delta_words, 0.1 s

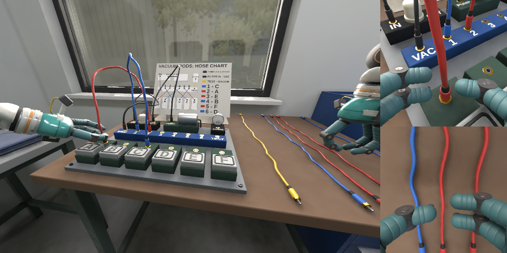R 420 200 295, 0 100 -1, 99 0 -16, 14, tips 0 -16 130, 12 15 131, -12 15 131. L -280 187 376, 58 51 63, 73 3 -69, 23, tips 0 20 130, 12 -20 130, -12 -19 131. Base. Head 0 23. Camera 252, 0 39 92, 100 0 0

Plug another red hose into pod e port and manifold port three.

R left 1 down 17 ccw 1 open 1t500500500i500499499m500499499 L left 14 up 2 near 16 open 1t500501500i500500500m500499500
